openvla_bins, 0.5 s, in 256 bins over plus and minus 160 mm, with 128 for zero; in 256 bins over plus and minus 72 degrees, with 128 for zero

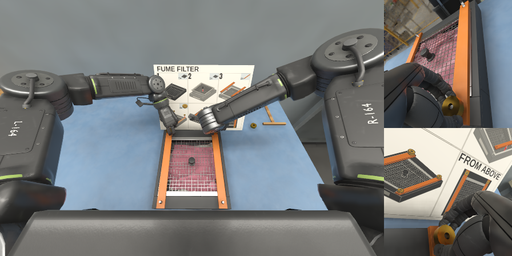R 103 11 586, -2 58 81, 62 -63 47, 21, tips 11 22 104, 20 55 105, 5 57 105, -8 36 47, -18 35 43. L -105 10 586, 1 56 83, -54 -70 48, 20, tips 12 -23 104, 19 -56 105, 4 -55 104, -9 -36 47, -18 -35 43. Base. Head 0 55. Camera 553, 0 -57 -82

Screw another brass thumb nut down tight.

130 128 127 129 142 146 19 128 124 130 128 130 129 129 130 129 128 128 128 128 128 128 128 128 128 129 130 131 17 128 132 131 128 125 130 129 126 130 128 128 128 128 128 128 128 128 128 128 128
